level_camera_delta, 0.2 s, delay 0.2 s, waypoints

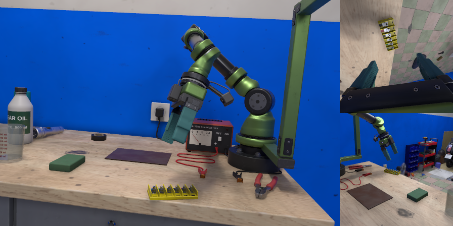R 17 124 612, -30 91 -30, 21 -24 -95, 94. Camera 1157, 1 11 99, 100 -7 0

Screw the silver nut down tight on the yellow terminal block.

done
